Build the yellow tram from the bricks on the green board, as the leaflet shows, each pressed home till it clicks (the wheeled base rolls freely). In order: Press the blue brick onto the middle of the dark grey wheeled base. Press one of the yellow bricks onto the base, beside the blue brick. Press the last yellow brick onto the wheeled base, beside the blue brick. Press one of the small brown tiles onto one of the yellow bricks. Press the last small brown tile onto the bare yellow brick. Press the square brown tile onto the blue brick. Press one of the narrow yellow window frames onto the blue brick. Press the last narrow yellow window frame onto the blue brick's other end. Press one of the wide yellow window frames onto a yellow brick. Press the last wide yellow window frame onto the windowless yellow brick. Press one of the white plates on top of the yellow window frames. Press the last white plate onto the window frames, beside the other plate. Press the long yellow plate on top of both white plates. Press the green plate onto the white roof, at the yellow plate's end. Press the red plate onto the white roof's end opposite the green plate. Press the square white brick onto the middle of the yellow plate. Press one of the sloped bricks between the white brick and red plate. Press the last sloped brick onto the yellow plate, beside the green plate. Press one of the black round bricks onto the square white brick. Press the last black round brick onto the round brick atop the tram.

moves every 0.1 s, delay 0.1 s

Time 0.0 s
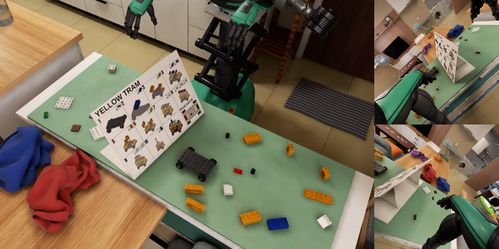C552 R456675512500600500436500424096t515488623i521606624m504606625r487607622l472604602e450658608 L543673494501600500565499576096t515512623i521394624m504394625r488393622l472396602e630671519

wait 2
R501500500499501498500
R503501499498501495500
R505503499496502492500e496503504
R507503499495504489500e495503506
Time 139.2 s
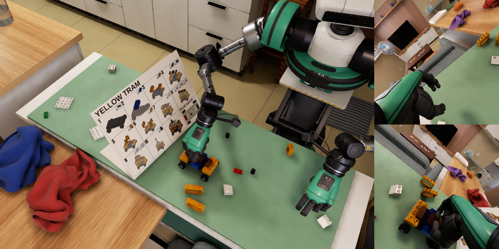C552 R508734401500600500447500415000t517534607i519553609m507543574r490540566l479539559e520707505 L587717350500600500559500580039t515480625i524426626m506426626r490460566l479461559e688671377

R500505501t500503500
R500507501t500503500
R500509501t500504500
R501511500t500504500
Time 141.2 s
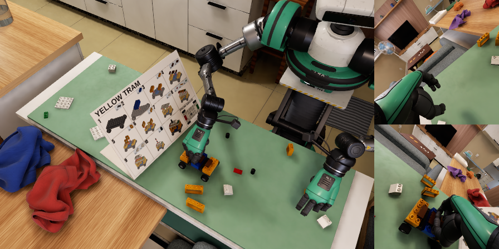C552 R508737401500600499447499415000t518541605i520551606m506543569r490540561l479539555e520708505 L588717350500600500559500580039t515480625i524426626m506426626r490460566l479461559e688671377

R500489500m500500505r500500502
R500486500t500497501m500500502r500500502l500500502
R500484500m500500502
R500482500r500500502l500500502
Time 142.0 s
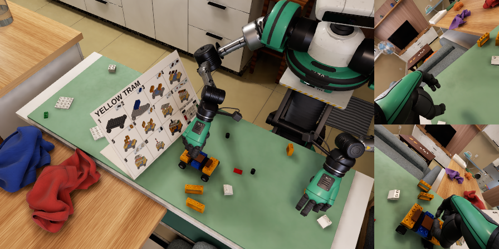C552 R508726401500600500447500415000t517537606i519557608m507544575r490540566l479539560e518705503 L587717350500600500559500580039t515480625i524426626m506426626r490460566l479461559e688671377

hold
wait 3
R501501500
hold
hold
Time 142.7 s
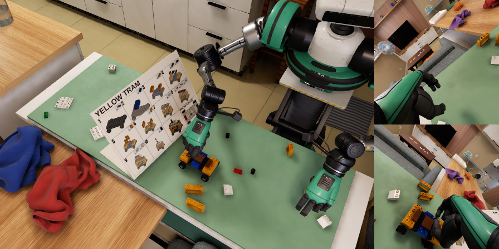C552 R508727401500600500447500415000t517537606i519557608m507544575r490540566l479539560e519705503 L587717350500600500559500580039t515480625i524426626m506426626r490460566l479461559e688671377

hold
Rt500499501i499502502
Rt500492508i497511511
Rt500477517i496529517
Rt499460516i496541513
Rt500463509i499535504
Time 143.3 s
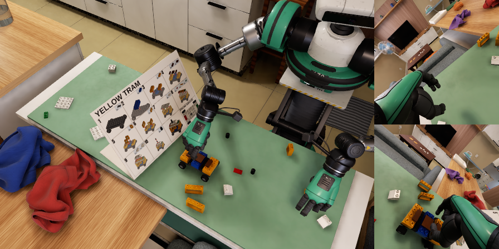C552 R508727401500600500447500415034t517515623i514585625m507544575r490540566l479539560e519705503 L587717350500600500559500580039t515480625i524426626m506426626r490460566l479461559e688671377

Rt498473501i501518499
Rt498487498i501508498
hold
hold
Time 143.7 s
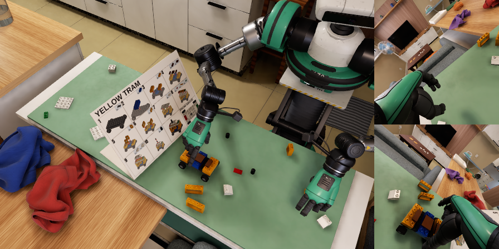C552 R508727401500600500447500415071t515489623i515605624m507544575r490540566l479539560e519705503 L587717350500600500559500580039t515480625i524426626m506426626r490460566l479461559e688671377

hold
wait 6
R505494501t500511502i500488502
R512489502500498500500t500516502i500483502
R524490504500496500500t500516501i500484501
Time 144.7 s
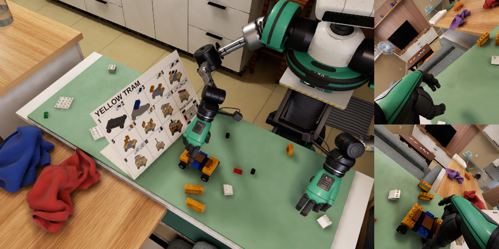C552 R510725401500600500448500415063t515493624i515599625m507544575r490540566l479539560e518705503 L587717350500600500559500580039t515480625i524426626m506426626r490460566l479461559e688671377

R534494506500495500500t500511500i500488500
R541498508500494500500t500510500i500488500
R545501508500492499500t500512500i500489500
R546502508501492499500t500505500i500497500m500500499r500500499e502504501
